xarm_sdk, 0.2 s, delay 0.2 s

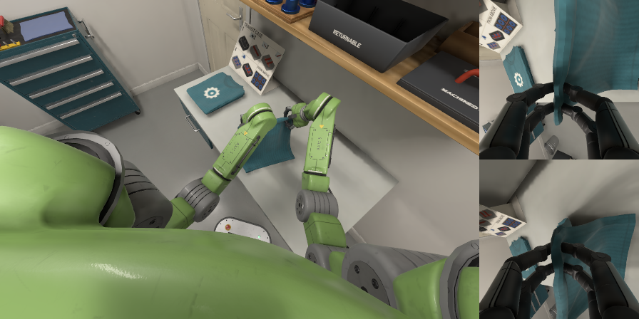R 643 -74 239, 50 26 -83, -73 -39 -56, 4, tips 18 -12 145, 18 8 143, -18 9 144, -18 -10 144. L 546 107 239, 49 26 -83, -73 -40 -56, 4, tips 19 9 144, 18 -11 145, -18 -12 145, -18 9 144. Base. Camera 94 17 827, 43 12 -90, 27 -96 0
right.set_servo_cartesian([643.2, -74.4, 238.9, -145.8, -0.1, -61.8])
right.set_gripper_position(27)
right.move_thumb(17.7, -12.1, 145.0)
right.move_index(18.4, 7.9, 142.7)
right.move_middle(-18.4, 9.1, 143.7)
right.move_ring(-18.4, -9.9, 144.3)
left.set_servo_cartesian([546.3, 106.6, 239.2, -146.0, -0.2, -61.6])
left.set_gripper_position(30)
left.move_thumb(19.1, 9.4, 143.6)
left.move_index(18.4, -11.1, 145.2)
left.move_middle(-18.4, -11.6, 145.3)
left.move_ring(-18.4, 9.0, 143.8)
base.move(0.0, 0.0, 0.0)

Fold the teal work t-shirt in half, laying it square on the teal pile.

right.set_servo_cartesian([637.6, -67.0, 277.1, -138.3, 0.0, -67.9])
right.set_gripper_position(0)
right.move_thumb(18.7, 13.8, 130.0)
right.move_index(18.4, -24.2, 121.7)
right.move_middle(-18.4, -24.7, 121.9)
right.move_ring(-18.4, 24.6, 121.7)
left.set_servo_cartesian([560.8, 122.8, 277.5, -138.1, -0.1, -68.2])
left.set_gripper_position(0)
left.move_thumb(18.4, -13.2, 130.6)
left.move_index(18.4, 25.2, 121.0)
left.move_middle(-18.4, 25.9, 120.9)
left.move_ring(-18.4, -25.2, 121.3)
